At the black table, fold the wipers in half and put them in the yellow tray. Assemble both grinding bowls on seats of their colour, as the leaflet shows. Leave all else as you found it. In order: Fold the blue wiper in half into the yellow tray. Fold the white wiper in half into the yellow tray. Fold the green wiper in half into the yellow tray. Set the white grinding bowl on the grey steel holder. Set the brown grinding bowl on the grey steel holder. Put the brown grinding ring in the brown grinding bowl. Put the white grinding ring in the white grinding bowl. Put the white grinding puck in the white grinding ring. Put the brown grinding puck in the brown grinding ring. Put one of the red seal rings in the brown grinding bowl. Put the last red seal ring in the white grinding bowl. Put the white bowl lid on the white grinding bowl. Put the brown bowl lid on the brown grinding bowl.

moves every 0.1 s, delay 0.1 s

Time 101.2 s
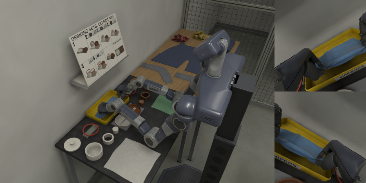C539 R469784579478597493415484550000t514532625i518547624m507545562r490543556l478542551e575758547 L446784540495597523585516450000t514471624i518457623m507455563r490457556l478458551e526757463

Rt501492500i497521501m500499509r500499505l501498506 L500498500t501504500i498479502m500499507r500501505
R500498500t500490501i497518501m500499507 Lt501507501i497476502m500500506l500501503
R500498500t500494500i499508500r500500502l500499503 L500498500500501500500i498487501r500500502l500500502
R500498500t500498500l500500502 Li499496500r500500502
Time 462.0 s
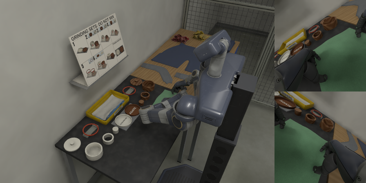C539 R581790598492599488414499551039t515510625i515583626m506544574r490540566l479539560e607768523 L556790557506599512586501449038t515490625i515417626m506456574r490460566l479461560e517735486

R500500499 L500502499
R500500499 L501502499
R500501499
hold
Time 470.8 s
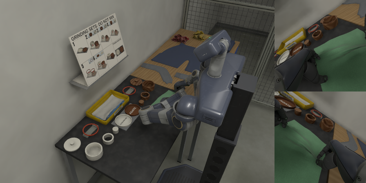C539 R581790598492599489414499552000t515534624i517549624m507545562r490543556l478542551e607768523 L555790558508599511586499449042t515492624i515413625m506456574r490459565l478460557e517736486

L500500499t500499500i500502500
Li500503501l501500501
Li500503501
Li500502500
hold
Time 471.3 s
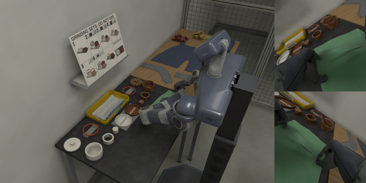C539 R581790598492599489414499552000t515534624i517549624m507545562r490543556l478542551e607768523 L555790558508599511586499449040t515491624i515415626m506456574r490459566l479461559e517736486

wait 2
L501499499
L502499499500500499500
L503499498
L503499498500500499500
hold
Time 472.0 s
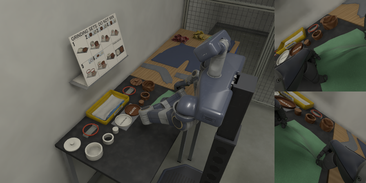C539 R581790598492599489414499552000t515534624i517549624m507545562r490543556l478542551e607768523 L555790558509599511586498449040t515491624i515416625m506456574r490459566l479461559e517736486

L501500499
hold
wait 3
L500501499
L500503499
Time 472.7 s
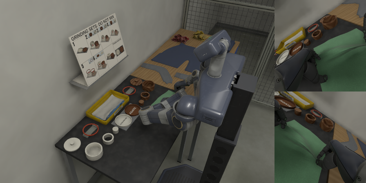C539 R581790598492599489414499552000t515534624i517549624m507545562r490543556l478542551e607768523 L556790558509599511586497449040t515491624i515416625m506456574r490459566l479461559e517736485

L501504500
L501504500
L501505499
L501504499
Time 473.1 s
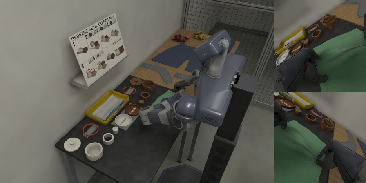C539 R581790598492599489414499552000t515534624i517549624m507545562r490543556l478542551e607768523 L556791558509599511586498450039t515491624i515416625m506456574r490459566l479461559e517736485

hold
Li501499501
hold
hold
Li501498501
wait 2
L501501499
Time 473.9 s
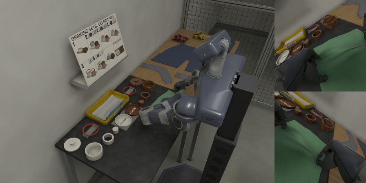C539 R581790598492599489414499552000t515534624i517549624m507545562r490543556l478542551e607768523 L556790558508599512586499450039t515491624i515417626m506456574r490459566l479461559e517736485

L501498499i501497500
L500495501
L498492501i500499499
L497493501i499501499
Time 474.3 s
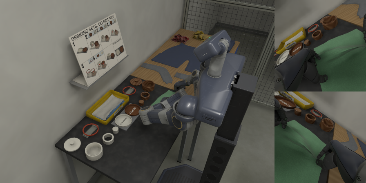C539 R581790598492599489414499552000t515534624i517549624m507545562r490543556l478542551e607768523 L555789559509599511586498449040t515491624i516414626m506456574r490459566l479461559e517736486

L495496502
L495498502
L495499502
hold
